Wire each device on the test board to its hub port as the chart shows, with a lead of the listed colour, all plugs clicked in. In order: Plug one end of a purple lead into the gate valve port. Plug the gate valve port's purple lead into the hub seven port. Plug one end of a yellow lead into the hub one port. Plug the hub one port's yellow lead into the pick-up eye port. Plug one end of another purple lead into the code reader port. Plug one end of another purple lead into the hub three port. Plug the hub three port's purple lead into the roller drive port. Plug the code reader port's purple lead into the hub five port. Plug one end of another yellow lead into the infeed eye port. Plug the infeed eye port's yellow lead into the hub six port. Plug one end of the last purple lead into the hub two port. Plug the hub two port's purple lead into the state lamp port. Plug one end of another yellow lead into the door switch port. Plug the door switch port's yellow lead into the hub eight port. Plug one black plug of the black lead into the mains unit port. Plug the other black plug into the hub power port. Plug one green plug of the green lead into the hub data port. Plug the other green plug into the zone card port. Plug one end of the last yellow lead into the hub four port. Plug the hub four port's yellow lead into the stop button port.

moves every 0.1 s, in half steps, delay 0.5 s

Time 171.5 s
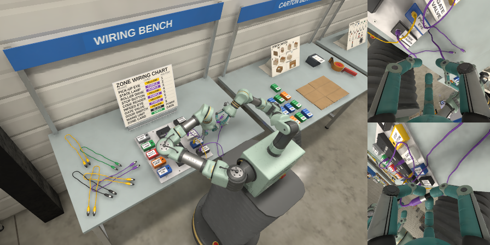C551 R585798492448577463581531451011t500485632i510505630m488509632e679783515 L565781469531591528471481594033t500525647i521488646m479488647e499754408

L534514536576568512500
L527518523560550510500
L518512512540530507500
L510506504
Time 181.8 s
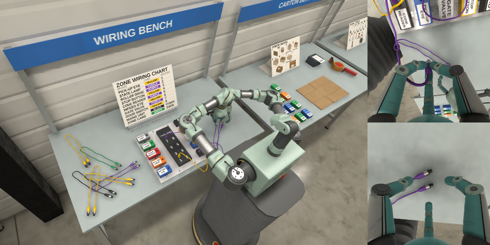C551 R599819524500600500598500521074t500455647i539523647m461523647e669760522 L578787487499600500421499562009t500511646i511494646m488494647e526741441

hold
hold
hold
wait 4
R497498499
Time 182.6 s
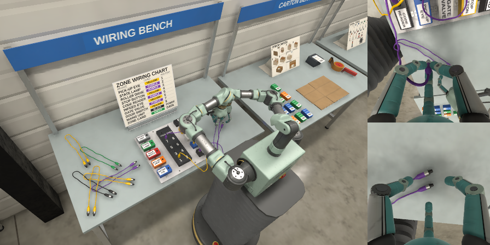C551 R599819524500600500598500522074t500455647i539523647m461523647e669760522 L578787487499600500421499562009t500511646i511494646m488494647e526741441

R491500504500502500500
R478508516500506500500 Lt499489494
R466518527500508500500
R460528534502510499500e454524493
R460536534502512499500
R469540526
R482540514
R493534503
R503526497
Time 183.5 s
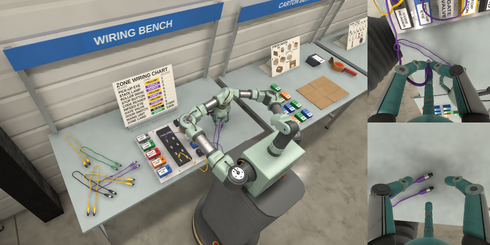C551 R596820526500600499598500520074t500455647i539523647m461523647e666761521 L578787487499600500421499562009t500511646i511494646m488494647e526741441

R509516490
R517508484
R520502481
R519500483
